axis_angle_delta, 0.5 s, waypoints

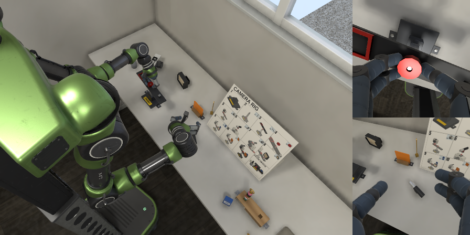R 474 -220 1088, 75 14 -64, 18 -98 0, 69, tips 0 -44 146, 12 42 147, -12 42 147. L 610 143 947, 1 7 -100, -4 -100 -7, 23, tips 0 20 144, 12 -21 146, -12 -19 146. Base. Camera -44 -564 2124, 41 33 -85, 62 -78 0

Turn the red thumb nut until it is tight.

right position: 0.0 0.0 0.0; gripper: 7.0; thumb: 0.0 0.0 -0.1; index: 0.0 0.0 0.0; middle: 0.0 0.0 0.0
left position: -0.1 0.1 0.1; rotation: -0.01 0.01 -1.00 67.9; gripper: 0.8; thumb: 0.0 -1.8 -0.7; index: 0.0 1.7 -0.6; middle: 0.0 1.4 -0.5
base: 0.0 0.0 0.0
